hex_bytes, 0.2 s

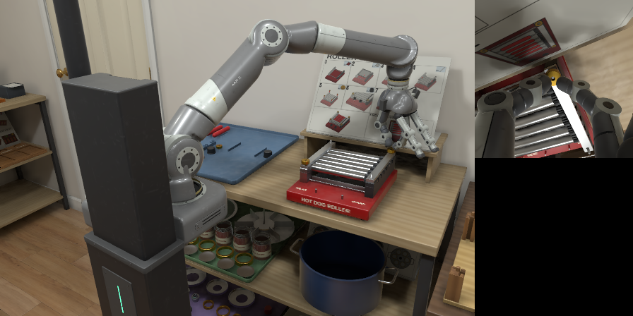R 467 482 1217, 3 100 5, 50 2 -87, 6, tips 0 -16 176, 30 125 157, 0 13 178, -30 125 157. Base. Camera 620, -2 39 92, 100 5 0

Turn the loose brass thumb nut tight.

8087FE81D80D7F946FF65800800800800800800800800800800800800800800800
